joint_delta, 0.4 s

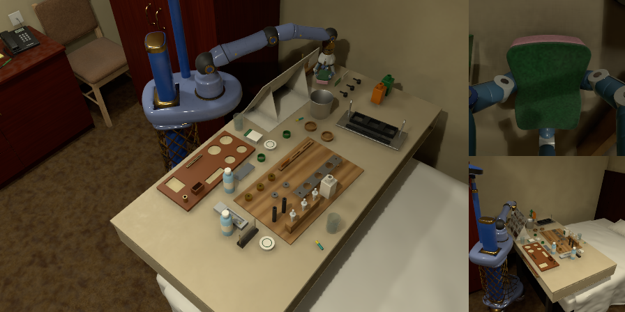R joints -12 71 -8 35 8 73 -116, 703 113 903, 0 1 -100, -55 84 1, 56, tips 0 -35 147, 32 19 148, -31 18 147. Torso joints 576. Base. Camera 72 -1705 2332, 4 67 -74, 99 -11 -5

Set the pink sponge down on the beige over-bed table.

R500508501500500492500484t500505499i494496498m505498499 B500500500
